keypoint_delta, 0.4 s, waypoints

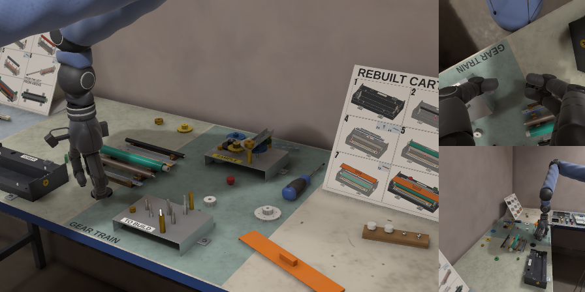R -307 671 1183, 0 100 0, -46 0 89, 47, tips 0 -36 159, 15 34 160, -15 34 160. Base. Camera 727, -2 44 90, 100 4 0

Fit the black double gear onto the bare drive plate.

R502503563519500510479499492t500500501i500500500m500500500 B500500500
